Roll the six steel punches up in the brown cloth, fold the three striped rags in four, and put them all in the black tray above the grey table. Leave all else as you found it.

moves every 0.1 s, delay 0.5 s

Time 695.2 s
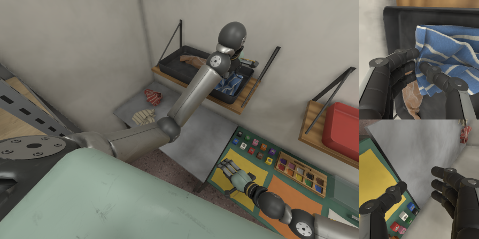C555 R553668292463565566461424553040t500470645i523528647m500528647r477528646e636580214 L557591381535580549452560436004t500510643i523491645m500488646r477491645e486606311 E523554

L498499501
hold
hold
hold
R499497499 L498497499
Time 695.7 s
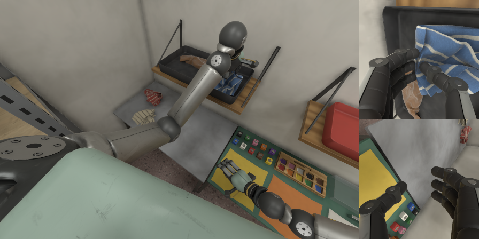C555 R553668292463565566461424553040t500470645i523528647m500528647r477528646e636580215 L557591381535580548451560436004t500510643i523491645m500488646r477491645e486606311 E523554

R499491499e500492501 L498491499e500491501
R499483500e500484502 L498483499e500483501
R498477500e500479501 L498476499e501478501
R498474499e501478499 L498474499e502476501
R499476499e500478499 L499475499e502477501
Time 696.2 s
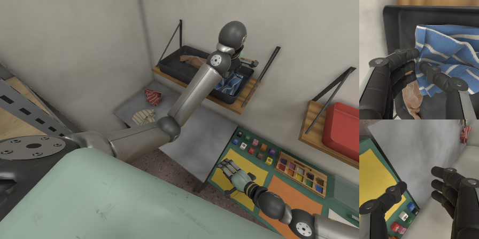C555 R553668292463565566461424553040t500470645i523528647m500528647r477528646e636580214 L557591381535580548451560436004t500510643i523491645m500488646r477491645e486606311 E523554

R499480499e500480502 L499479499e500479500
R499480500e500480502 L499480499e500480500
R498480500e500481501 L498480500e500480500
R498482499e500482502 L498481500e500481499
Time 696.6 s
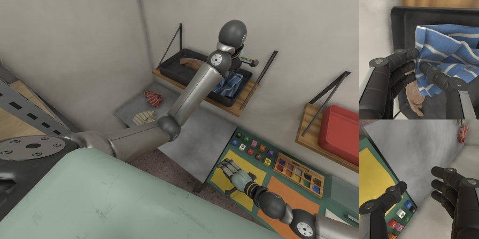C555 R553667292463565567461424553040t500470645i523528647m500528647r477528646e637578214 L556590381535580548451560436004t500510643i523491645m500488646r477491645e486604312 E523554

R498486499e499483504 L498485499e499483498
R499493499e499491503 Le499491498
hold
hold
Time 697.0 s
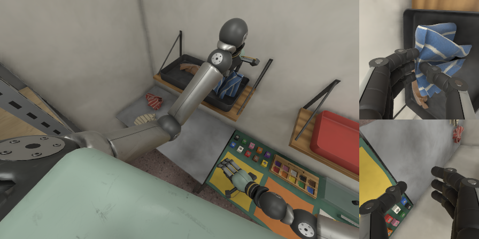C555 R553666292463565567461424553040t500470645i523528647m500528647r477528646e637578214 L557589381535580548451560436004t500510643i523491645m500488646r477491645e486604312 E523554

hold
hold
hold
hold
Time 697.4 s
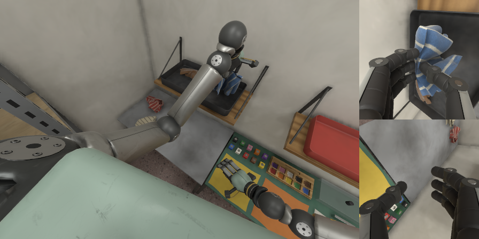C555 R553669292463565566461424552040t500470645i523528647m500528647r477528646e636580215 L557591381535580548451560436004t500510643i523491645m500488646r477491645e486606311 E523554

hold
hold
hold
hold
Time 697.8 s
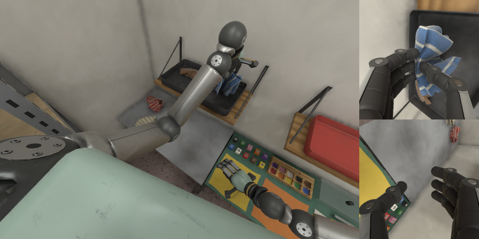C555 R553668292463565566461424553040t500470645i523528647m500528647r477528646e636580214 L557591381535580548451560436004t500510643i523491645m500488646r477491645e486606311 E523554

hold
hold
hold
hold
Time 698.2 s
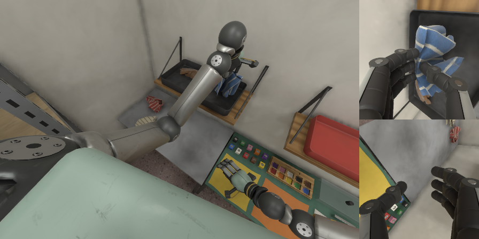C555 R553668292463565567461424553040t500470645i523528647m500528647r477528646e636580215 L557591381535580548451560436004t500510643i523491645m500488646r477491645e486606311 E523554

hold
hold
hold
hold
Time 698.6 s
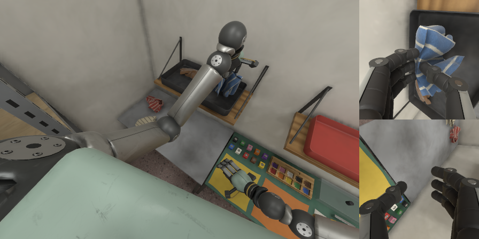C555 R553668292463565567461424553040t500470645i523528647m500528647r477528646e636580214 L557591381535580548451560436004t500510643i523491645m500488646r477491645e486606311 E523554

hold
hold
hold
L502499507495499503500
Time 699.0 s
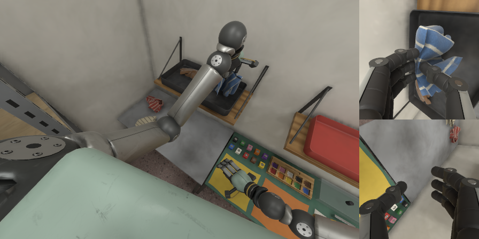C555 R553668292463565567461424553040t500470645i523528647m500528647r477528646e636580214 L557591381535580548451560436004t500510643i523491645m500488646r477491645e486606311 E523554

L507500514490499506500
L510500516489500507500
L509501515488500507500
L508500515488500507500
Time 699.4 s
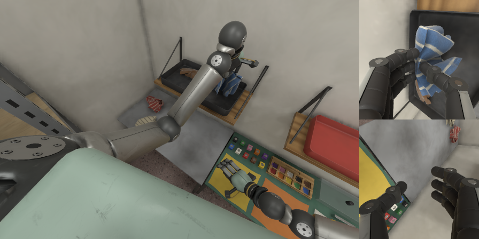C555 R553668292463565567461424553040t500470645i523528647m500528647r477528646e636580214 L557591381535580548451560436004t500510643i523491645m500488646r477491645e486606311 E523554

L507500514490500506500
L503499507494500503500
L499499501
hold
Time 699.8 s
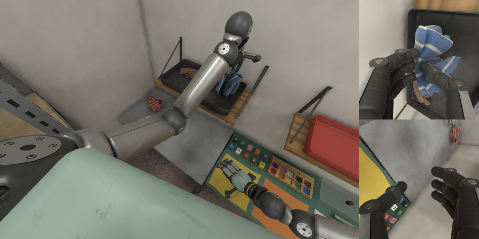C555 R553668292463565566461424553040t500470645i523528647m500528647r477528646e636580214 L560592387527589537447545428004t500510643i523491645m500488646r477491645e494592316 E523554

hold
hold
hold
hold
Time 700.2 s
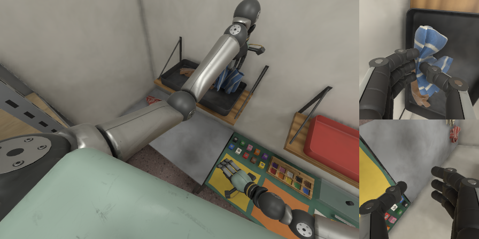C555 R553668292463565566461424553040t500470645i523528647m500528647r477528646e636580214 L563593391520595525444532423004t500510643i523491645m500488646r477491645e498582318 E523554

hold
hold
hold
hold
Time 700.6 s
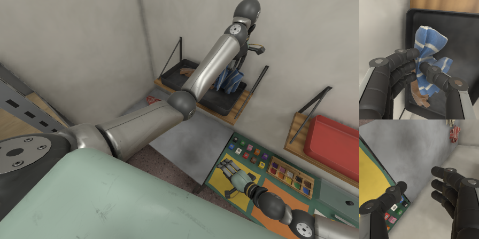C555 R553668292463565566461424553040t500470645i523528647m500528647r477528646e636580214 L563593392521595525445532423004t500510643i523491645m500488646r477491645e498582319 E523554

hold
L496498498499493498500
L494497497497486495500
L493497496497484493500
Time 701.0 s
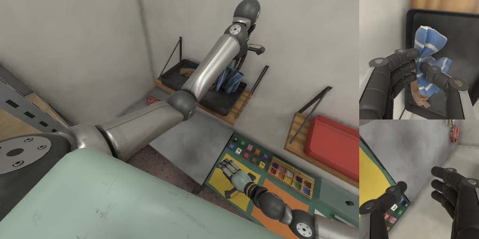C555 R553668292463565566461424553040t500470645i523528647m500528647r477528646e636580214 L563593392521595525445532423004t500510643i523491645m500488646r477491645e498582318 E523554

L492497496497483493500
L492497496497483494500
L493498497497483494500
L494498496497483494500
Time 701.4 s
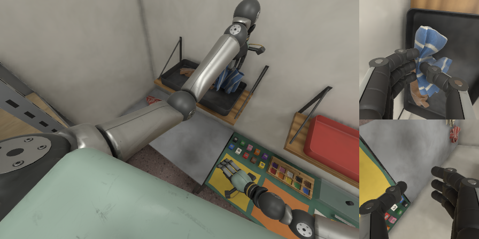C555 R553668292463565566461424553040t500470645i523528647m500528647r477528646e636580214 L562592391521594525451532419004t500510643i523491645m500488646r477491645e497583318 E523554

L493497496497484494500
L493497496497484494500
L493497497496483494500
L493497496497483493500
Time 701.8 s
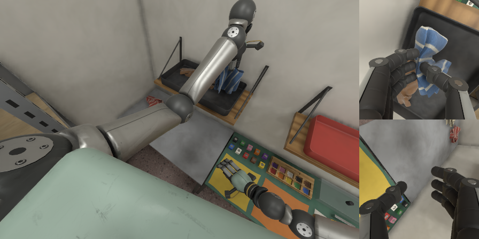C555 R553668292463565566461424553040t500470645i523528647m500528647r477528646e636580214 L560592390524593527477532408004t500510643i523491645m500488646r477491645e496586318 E523554

L493497496497483493500
L493498496497483494500
L493498496497483494500
L494498497496484494500
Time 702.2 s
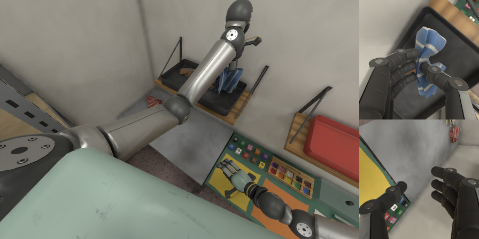C555 R553668292463565566461424553040t500470645i523528647m500528647r477528646e636580214 L558591389526592528504528404004t500509643i523491645m500488646r477491645e493589319 E523554

L495498498496484494500
L497498499496484494500
L498499499495484494500
L498499499495483494500
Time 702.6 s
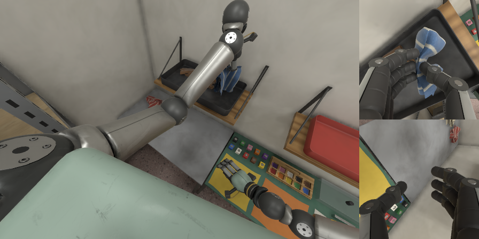C555 R553668292463565566461424553040t500470645i523528647m500528647r477528646e636580214 L556590387527591531531522408004t500509643i523491645m500488646r477491645e490591320 E523554

L498498499495483494500
L498498499495484494500
L498499499495484494500
L498499499495483494500
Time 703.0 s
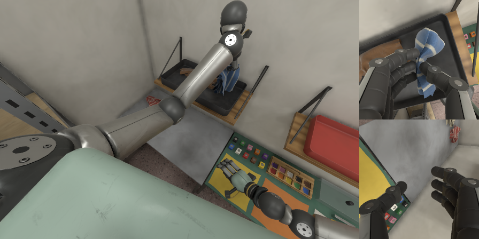C555 R553668292463565566461424553040t500470645i523528647m500528647r477528646e636580214 L555590387528591532555512417004t500509643i523491645m500488646r477491645e489591321 E523554

L498499499496484494500
L498499499496484494500
L498499499495484494500
L498499499495484494500
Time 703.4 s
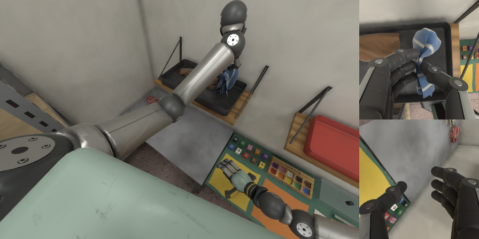C555 R553668292463565566461424553040t500470645i523528647m500528647r477528646e636580214 L555590387528590532574500433004t500509643i523491645m500488646r477491645e489589322 E523554

L498499499495483494500
L499499500495483494500
L500499501495484494500
L502500501495484494500
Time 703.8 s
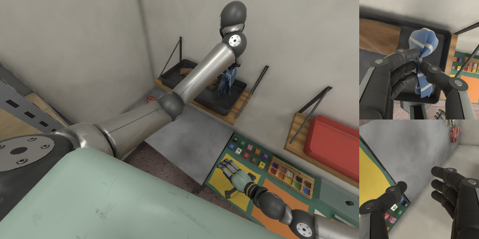C555 R553668292463565566461424553040t500470645i523528647m500528647r477528646e636580214 L555590387528590533588489454004t500509643i523491645m500488646r477491645e488588323 E523554

L503500501495484494500
L502500502495484494500
L502499502495483494500
L502500502496484494500
